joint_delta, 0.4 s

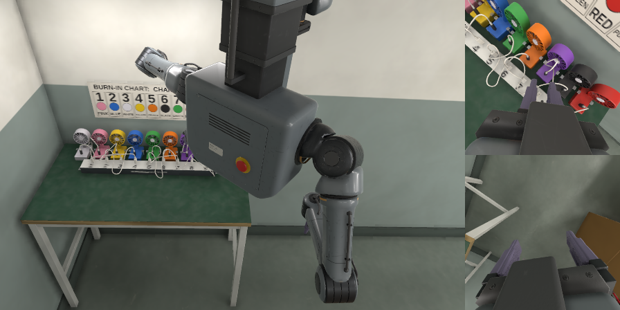R joints -25 25 -32 127 70 -96 -30, 219 -235 126, 0 0 -100, 0 -100 0, 94. L joints 68 78 -116 122 -72 -58 -145, 259 503 179, 15 55 -82, 96 -27 0, 24. Torso joints 599. Base. Camera -625 -412 1133, 62 46 -63, 63 -77 7

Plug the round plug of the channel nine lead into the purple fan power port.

L437522461596513376528562 B500500500
